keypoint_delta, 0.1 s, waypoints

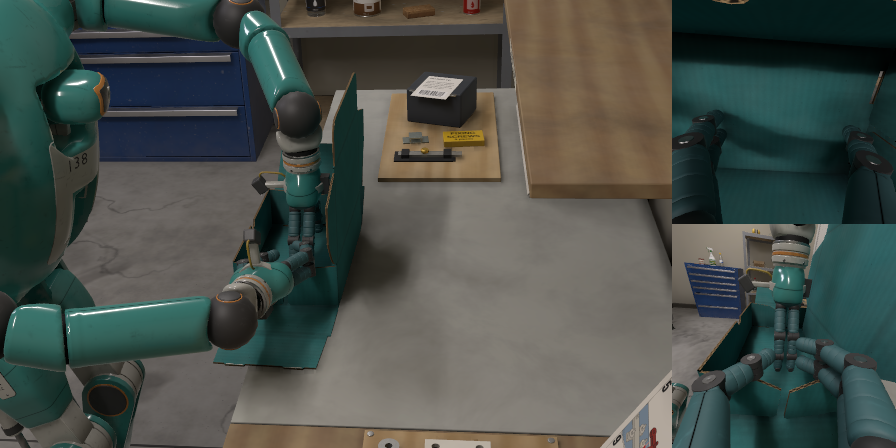R -119 723 1206, 24 17 96, 96 -16 -21, 21, tips 0 -18 142, 12 21 144, -12 20 144. L -88 785 1332, 1 100 -1, 15 1 99, 126, tips 0 75 145, 12 -73 147, -12 -73 147. Base. Camera 1602, -3 49 87, 100 6 0

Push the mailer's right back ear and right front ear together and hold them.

R503509500481501505521496496t500489503i500509502m500510502 L499516500496500491499501510t500488504i500507503m500501501 B500500500
